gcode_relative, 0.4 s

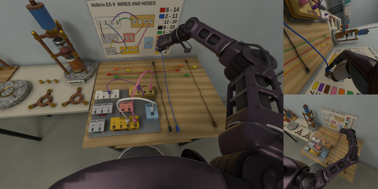R 660 -162 144, 57 4 -82, -7 100 0, 1, tips 13 30 104, 13 49 106, 6 38 53, -9 35 47, -18 35 43. Base. Head -5 57. Camera 121 -8 517, 54 -4 -84, -8 -100 0

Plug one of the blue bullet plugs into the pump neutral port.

G91 G1 X-34.7 Y31.2 Z80.9 A-1.0 B11.2 C4.7 S0.0
